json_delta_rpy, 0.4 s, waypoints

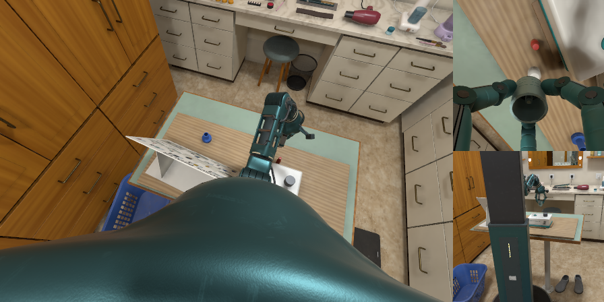R 545 -148 183, 0 0 -100, -36 93 0, 34, tips 0 -25 152, 22 13 152, -22 13 152. Base. Head 9 63. Camera 91 11 894, 45 7 -89, 15 -99 0

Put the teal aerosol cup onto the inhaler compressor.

{"arm": {"position": {"x": 1.0, "y": -0.6, "z": -1.1}, "rotation": {"roll": 0.1, "pitch": 0.1, "yaw": 0.0}, "grip": 0.13, "thumb": {"thumb_x": 0.0, "thumb_y": 13.9, "thumb_z": -5.3}, "index": {"index_x": -19.4, "index_y": -10.7, "index_z": -9.5}, "middle": {"middle_x": 19.4, "middle_y": -10.7, "middle_z": -9.4}}, "base": {"forward": -98.8, "left": -5.0, "turn_left": 6.3}}
